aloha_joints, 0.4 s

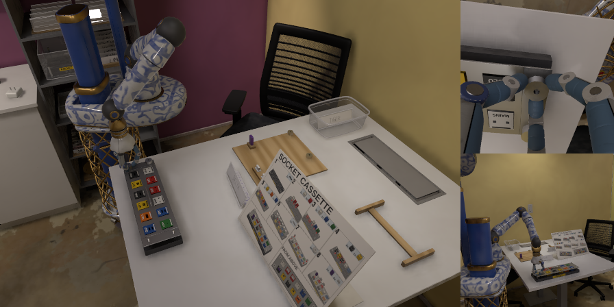R joints 41 55 -59 131 76 46 113, 53 -341 66, 0 0 -100, -3 100 0, 22, tips 0 -20 147, 16 9 146, -16 8 146. Torso joints 525. Base. Camera 514 -1331 962, -5 77 -64, 100 5 -2
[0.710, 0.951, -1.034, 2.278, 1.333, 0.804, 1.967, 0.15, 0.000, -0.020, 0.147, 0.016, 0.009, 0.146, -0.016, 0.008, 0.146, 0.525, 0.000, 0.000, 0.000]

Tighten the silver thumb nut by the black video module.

[0.763, 0.887, -0.962, 2.273, 1.264, 0.728, 1.246, 0.20, 0.000, -0.024, 0.146, 0.020, 0.011, 0.146, -0.019, 0.010, 0.146, 0.525, 0.000, 0.000, 0.000]
